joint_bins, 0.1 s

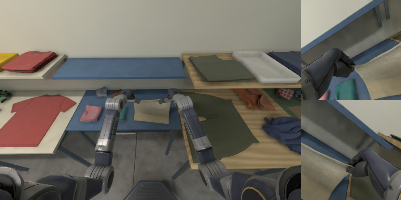R joints 15 25 -31 87 -1 -52 21, 627 -127 1004, 34 8 -94, 94 0 34, 0, tips 16 38 125, 21 51 126, 3 49 127, -12 47 122, -28 49 109. L joints -8 22 2 87 3 -51 7, 626 119 1002, 33 -17 -93, -94 0 -34, 0, tips 14 -44 123, 23 -52 126, 4 -42 123, -13 -47 121, -28 -49 109. Torso joints 707. Base. Head 0 48. Camera 113 0 1566, 67 0 -75, 0 -100 0

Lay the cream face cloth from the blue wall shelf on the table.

126 133 129 115 128 136 130 0 128 128 128 128 128 128 128 128 128 128 128 128 128 128 128 129 132 128 115 129 136 126 0 128 128 128 128 128 128 128 128 128 128 128 128 128 128 128 128 128 128 128 128 128
